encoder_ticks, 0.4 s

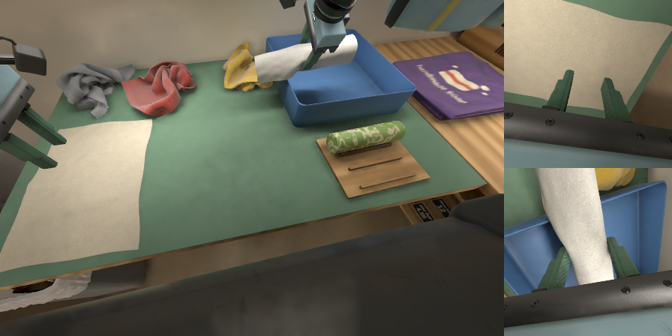R joints 138 42 -96 88 80 -76 -41, 670 -250 140, 45 -1 -89, 89 -2 45, 52. L joints 133 56 -82 112 100 -102 -33, 475 278 135, 1 1 -100, -100 1 -1, 40. Torso joints 302. Base. Head -12 58. Camera 214 -14 388, 52 -11 -85, -21 -98 0
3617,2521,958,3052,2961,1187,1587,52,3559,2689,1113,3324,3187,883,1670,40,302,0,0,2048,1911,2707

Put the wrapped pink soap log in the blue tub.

3618,2522,959,3053,2961,1187,1587,48,3559,2689,1113,3324,3187,883,1670,40,302,9,-13,2048,1911,2706
